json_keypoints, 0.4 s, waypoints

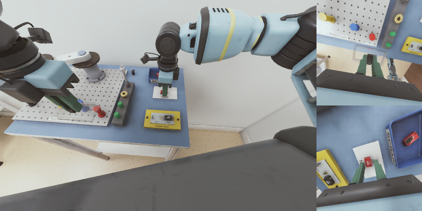R 512 -103 24, -1 0 -100, 95 -32 -1, 28. L 396 179 146, 0 0 -100, -26 -96 0, 15. Base. Head -11 56. Camera 204 -13 376, 55 -10 -83, -19 -98 0
{"right": {"points": [513.4, -103.6, 143.5, 489.5, -95.8, 23.8, 535.1, -110.9, 23.3]}, "left": {"points": [396.4, 178.4, 265.7, 391.6, 162.1, 145.7, 400.8, 195.7, 145.8]}, "base": [0.0, 0.0, 0.000], "head": [-0.188, 0.976]}

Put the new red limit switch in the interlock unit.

{"right": {"points": [513.3, -103.5, 139.9, 502.5, -100.2, 20.0, 521.6, -106.5, 19.8]}, "left": {"points": [396.0, 178.3, 265.4, 393.3, 169.1, 145.4, 398.6, 188.4, 145.4]}, "base": [-0.1, 0.1, 0.000], "head": [-0.186, 0.976]}
